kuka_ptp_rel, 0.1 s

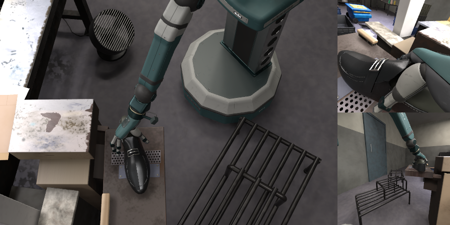R joints -15 65 76 -6 39, 753 218 736, 13 43 -89, 96 -27 1, 96, tips 15 -12 123, 21 105 124, 4 105 125. Torso joints 579. Camera 857 687 2092, -20 -33 -92, -79 61 -5

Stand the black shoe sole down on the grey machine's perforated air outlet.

PTP_REL {A1 0.00, A2 -1.70, A3 0.83, A4 0.87, A5 0.00}
